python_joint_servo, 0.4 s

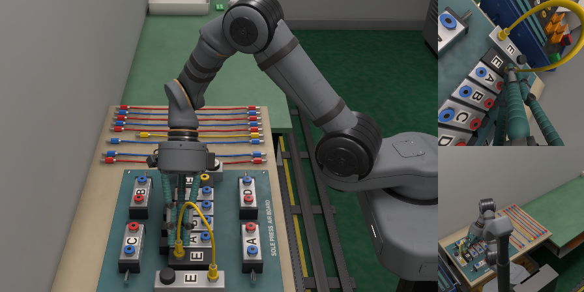R joints -11 37 38 113 26 66 102, 536 66 80, 3 62 -78, -2 78 62, 17. Torso joints 862. Base. Camera 460 806 853, 0 -81 -59, -100 0 1
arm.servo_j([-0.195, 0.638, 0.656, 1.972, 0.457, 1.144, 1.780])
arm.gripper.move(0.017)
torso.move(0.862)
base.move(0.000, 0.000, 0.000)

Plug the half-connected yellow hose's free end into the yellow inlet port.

arm.servo_j([-0.204, 0.626, 0.697, 1.949, 0.453, 1.111, 1.809])
arm.gripper.move(0.000)
